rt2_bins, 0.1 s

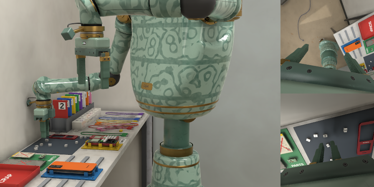R 300 -516 51, 0 1 -100, -73 -68 0, 21. L 442 134 360, 0 0 -100, 0 -100 0, 110. Base. Camera 1001 1070 503, -60 -78 -16, -79 61 0

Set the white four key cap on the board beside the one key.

0 131 125 123 128 129 122 206 128 128 128 128 128 128 0 128 128 128
